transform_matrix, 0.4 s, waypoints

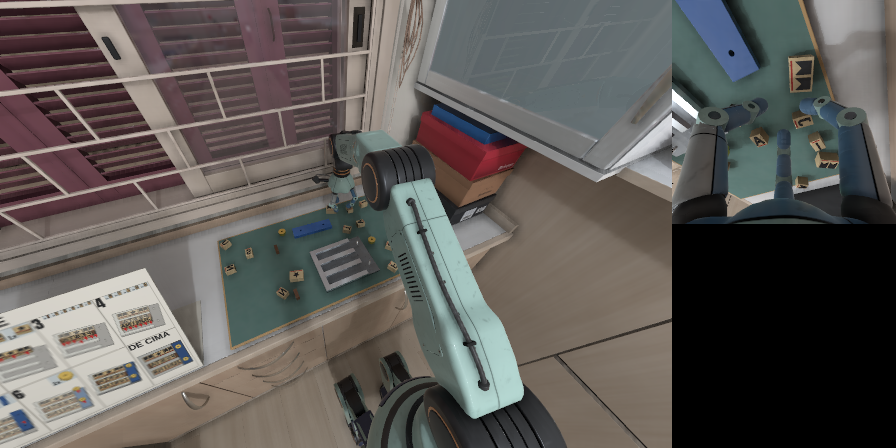R 624 -91 75, 0 0 -100, 54 -84 0, 43, tips 0 -30 147, 25 15 146, -25 14 146. Base. Camera 49 179 685, 60 -26 -75, -40 -92 0
matrix: 0.844 0.536 0.003 0.624 0.536 -0.844 0.005 -0.091 0.005 -0.003 -1.000 0.075; gripper: 0.043; thumb: 0.000 -0.030 0.147; index: 0.025 0.015 0.146; middle: -0.025 0.014 0.146
base: 0.000 0.000 0.000

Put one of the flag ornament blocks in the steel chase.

matrix: 0.816 0.577 0.001 0.650 0.577 -0.816 0.005 -0.082 0.004 -0.003 -1.000 0.067; index: 0.026 0.015 0.147; middle: -0.026 0.015 0.147
base: -0.001 0.000 0.000
